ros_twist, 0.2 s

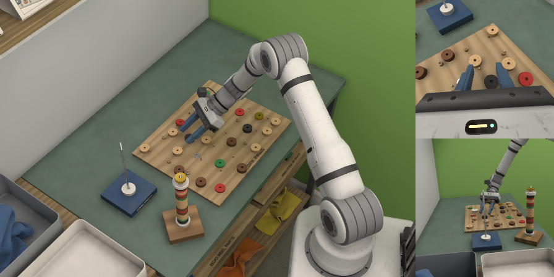R 533 -380 858, 63 44 -64, 57 -82 1, 43. Base. Camera 242 740 2175, 13 -64 -76, -98 -20 0

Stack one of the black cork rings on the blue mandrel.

twist: {linear: {x: -0.026, y: -0.056, z: -0.003}, angular: {x: 0.00, y: 0.00, z: 0.00}}
gripper: {position: 0.043}
cmd_vel: {linear: {x: 0.000, y: 0.000}, angular: {z: 0.00}}
